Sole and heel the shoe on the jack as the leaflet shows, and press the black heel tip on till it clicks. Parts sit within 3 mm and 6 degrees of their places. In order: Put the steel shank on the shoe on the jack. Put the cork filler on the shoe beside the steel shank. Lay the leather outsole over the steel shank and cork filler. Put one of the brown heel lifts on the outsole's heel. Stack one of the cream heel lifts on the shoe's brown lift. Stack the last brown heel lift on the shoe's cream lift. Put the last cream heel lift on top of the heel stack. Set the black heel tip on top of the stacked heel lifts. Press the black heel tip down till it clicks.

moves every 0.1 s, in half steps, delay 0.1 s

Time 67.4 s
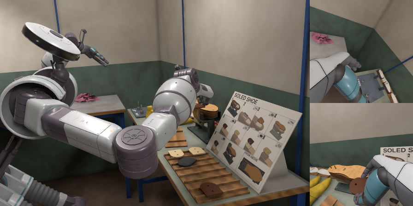C513 R547577576481576563596500528036t521519653i521594654m509556579e486575432 L412532725580558487507469405119t521514652i530370654m506370654e293577691

R512468606500502498500e552484595
R514470606e548482599
R514474608e544482603
R514478610e538482601
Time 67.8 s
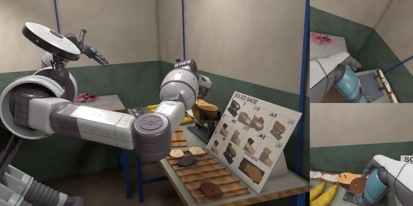C513 R550570601482576563596500528036t521519653i521594654m509556579e499571456 L412532725580558487507469405119t521514652i530370654m506370654e293577691

R514484610e532484602
R514492606e526488600
R512504596e519492590
R511518580
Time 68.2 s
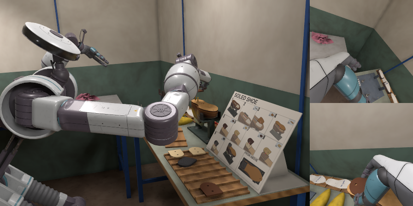C513 R553568620482576562596500528036t521519653i521594654m509556579e504568472 L412532725580558487507469405119t521514652i530370654m506370654e293577691

R509530556
R506538530
R502530512
R500516502
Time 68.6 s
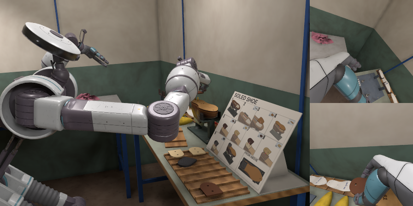C513 R554575631482576563596500527036t521519653i521594654m509556579e506571484 L412532725580558487507469405119t521514652i530370654m506370654e293577691

hold
R500500500
hold
R502502500
R502506500
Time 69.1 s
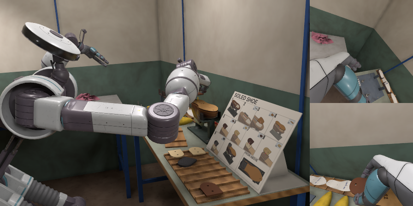C513 R554575631483576563596500527036t521519653i521594654m509556579e506571484 L412532725581558487507469405119t521514652i530370654m506370654e293577691

R502510500
R502512500
R502514500
R500514500
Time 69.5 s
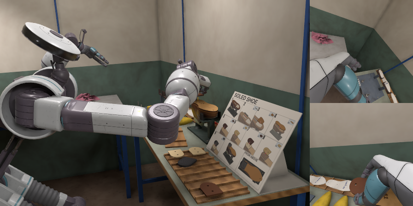C513 R555577631483576563596500527036t521519653i521594654m509556579e505572484 L412532725581558487507469405119t521514652i530370654m506370654e293577691

R500512500
R500510500
R500510500
R500512500
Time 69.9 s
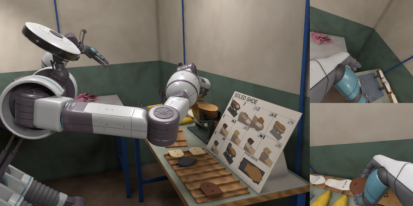C513 R555580631482576563596500527036t521519653i521594654m509556579e505574484 L412532725581558487507469405119t521514652i530370654m506370654e293577691

R500512500
R500512500
R500512500
hold
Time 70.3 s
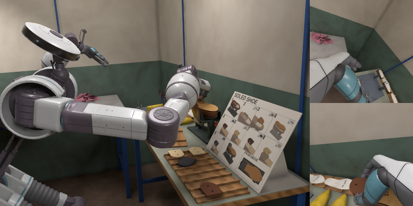C513 R555582631483576563596500527036t521519653i521594654m509556579e505575483 L412532725581558487507469405119t521514652i530370654m506370654e293577691

R500504500
Re502490500
hold
hold
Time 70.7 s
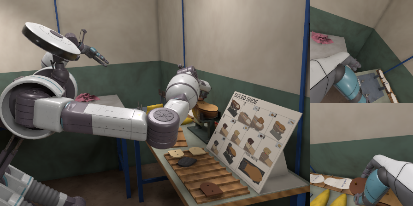C513 R555583631482576563596500527036t521519653i521594654m509556579e505576483 L412532725581558487507469405119t521514652i530370654m506370654e293577691

Rt501510499i501491499
Rt500503500i500497500
Rt500499500i500501500
hold
Rt500499500i500501500
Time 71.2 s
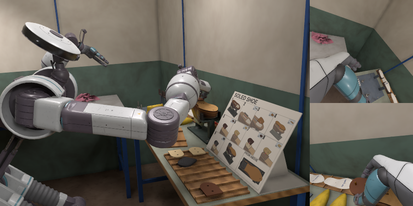C513 R555583631482576563596500527038t521518653i521595655m509556579e505575483 L412532725581558487507469405119t521514652i530370654m506370654e293577691

Rt500499500
Rt500497500i500503500
Rt500494500i500507500m500499504
Rt500494500i500508500m500498508
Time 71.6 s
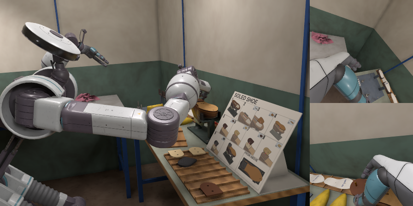C513 R555583631482576563596500527041t521516653i521597655m509556579e505575483 L412532725581558487507469405119t521514652i530370654m506370654e293577691

Rt500496500m500498509
Rm500499509
Rm500500506
Rm500501504
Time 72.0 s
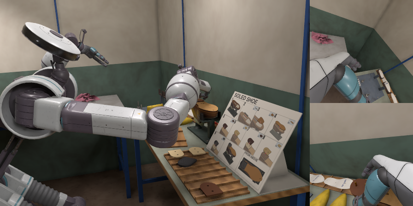C513 R555583631482576563596500527048t521511653i521604655m509553590e505575483 L412532725581558487507469405119t521514652i530370654m506370654e293577691

hold
hold
R498486488i500501500m500500501
R496472474
R493462450
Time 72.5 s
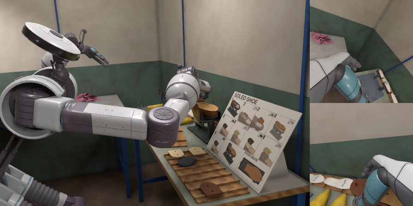C513 R555582631482576563596500527049t521511653i521604655m509554592e505575482 L412532725581558487507469405119t521514652i530370654m506370654e293577691

R489466428498500500500
R486472406e487488420
R484478396e478492404
R484486390500500502500e472496400
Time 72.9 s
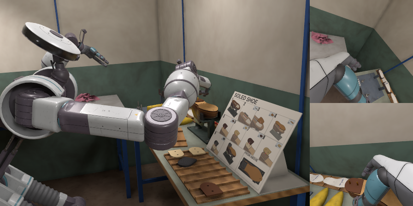C513 R552575614483576563596499526049t521511653i521605655m509554593e502572465 L412532725581558487506469405119t521514652i530370654m506370654e293577691

R484492390e466500401
R484498390e462504403
R484506388e456504401
R484514388e450508401
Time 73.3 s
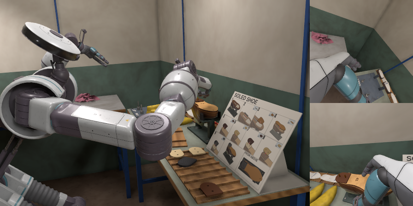C513 R549573595484576563597499526049t521511653i521605655m509554593e497572450 L412532725581558487506469405119t521514652i530370654m506370654e293577691

R484520390e444508403
R484528394e440510407
R486538396e437510411
R486548400e433510413
